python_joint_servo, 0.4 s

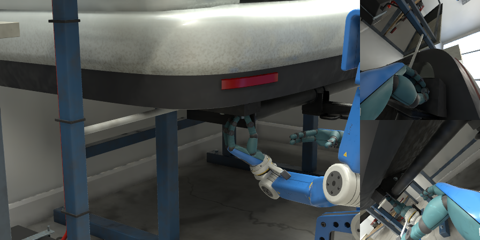R joints -26 18 -35 123 85 -15 7, 346 46 98, 12 99 1, 99 -12 0, 96, tips 15 -12 123, 21 106 124, 4 106 125. L joints 4 15 -29 84 51 90 107, 453 246 187, 0 1 100, -66 -75 1, 13, tips 15 -31 124, 23 -61 124, 6 -58 123. Torso joints 109. Base. Camera -427 1580 547, 62 -75 -22, -78 -63 -2
right.servo_j([-0.447, 0.313, -0.606, 2.142, 1.480, -0.262, 0.117])
right.gripper.move(0.096)
right.move_thumb(0.015, -0.012, 0.123)
right.move_index(0.021, 0.106, 0.124)
right.move_middle(0.004, 0.106, 0.125)
left.servo_j([0.062, 0.256, -0.506, 1.460, 0.889, 1.577, 1.876])
left.gripper.move(0.013)
left.move_thumb(0.015, -0.031, 0.124)
left.move_index(0.023, -0.061, 0.124)
left.move_middle(0.006, -0.058, 0.123)
torso.move(0.109)
base.move(0.000, 0.000, 0.000)

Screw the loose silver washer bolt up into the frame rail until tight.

right.servo_j([-0.447, 0.314, -0.607, 2.141, 1.484, -0.261, 0.113])
right.move_index(0.021, 0.106, 0.125)
left.servo_j([0.064, 0.708, -0.789, 1.631, 0.888, 1.383, 2.670])
left.gripper.move(0.009)
left.move_thumb(0.016, -0.037, 0.122)
left.move_index(0.023, -0.060, 0.125)
left.move_middle(0.006, -0.058, 0.124)
